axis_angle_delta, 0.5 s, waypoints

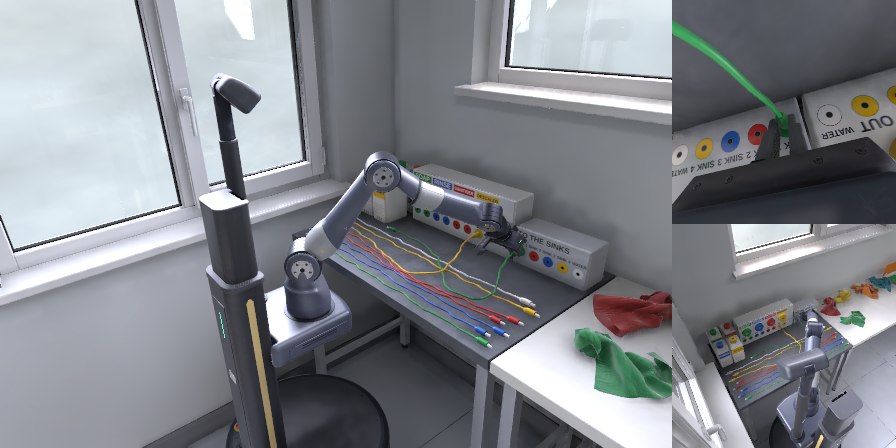R 637 -336 59, 67 1 -74, 0 100 1, 14. Base. Camera -569 -1115 812, 51 75 -42, 81 -58 -6

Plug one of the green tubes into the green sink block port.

position: 1.7 0.1 0.1; rotation: -0.17 -0.95 -0.24 1.6; gripper: 0.0
base: 0.0 0.0 0.0
